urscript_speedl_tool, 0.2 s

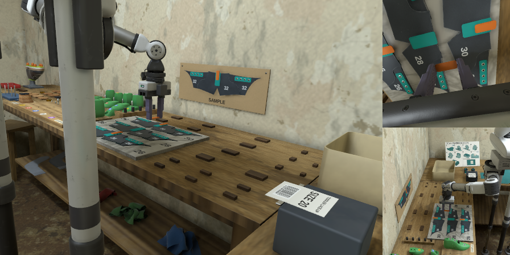R -119 207 970, 0 100 0, 67 0 75, 39. Base. Camera 280, 1 24 97, 100 -6 0

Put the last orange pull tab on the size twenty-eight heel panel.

speedl(in_tool([0.156, -0.074, 0.056, 0.00, 0.00, 0.00]), a=5)
rq_move(188)
set_base([0.000, 0.000, 0.00])
